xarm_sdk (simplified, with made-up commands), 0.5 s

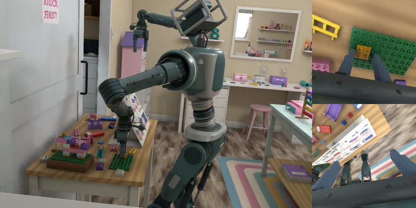R 495 -213 498, 0 0 -100, 0 -100 0, 110. L 274 260 31, -1 0 -100, -43 90 1, 39. Base. Camera -489 1431 638, 44 -86 -24, -88 -47 8
right.set_servo_cartesian([495.0, -212.8, 497.9, 180.0, 0.0, 0.0])
right.set_gripper_position(850)
left.set_servo_cartesian([273.7, 260.0, 31.2, 179.7, -0.2, -154.7])
left.set_gripper_position(298)
base.move(0.0, 0.0, 0.0)

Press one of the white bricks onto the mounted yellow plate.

right.set_servo_cartesian([494.9, -212.9, 497.8, 180.0, 0.0, 0.0])
left.set_servo_cartesian([347.6, 305.2, 95.1, 179.9, 0.4, -153.7])
left.set_gripper_position(321)
base.move(0.1, 0.0, 0.0)
